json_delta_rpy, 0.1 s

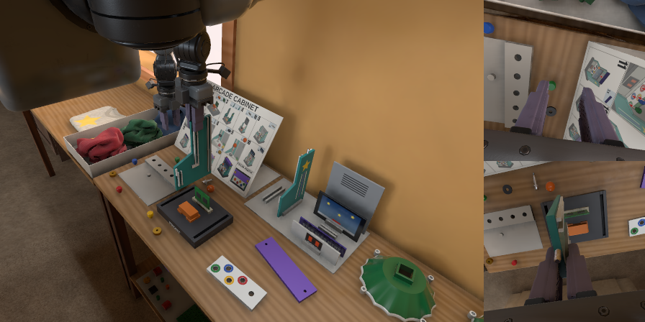R 301 43 309, 0 0 -100, 0 -100 0, 12. L 403 333 142, 0 -1 -100, 100 0 0, 38. Base. Camera -122 -534 728, 58 55 -60, 71 -70 6

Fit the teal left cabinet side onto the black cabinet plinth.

{"right": {"position": {"x": -9.2, "y": 16.0, "z": -11.8}, "grip": 0.00}}
